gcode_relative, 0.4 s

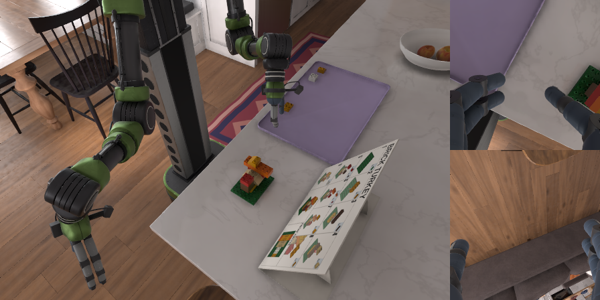R 387 -744 183, 27 -40 -88, 94 -6 32, 126, tips 0 -75 146, 12 74 147, -12 74 147. L 479 -45 151, 10 6 -99, 43 -90 -1, 45, tips 0 32 145, 12 -31 147, -12 -31 146. Base. Camera 827 -682 872, -43 45 -78, 78 63 -7

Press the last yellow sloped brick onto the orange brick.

T2 G91 G1 X-11.1 Y93.7 Z-13.0 A-1.9 B3.1 C12.2 S45.4
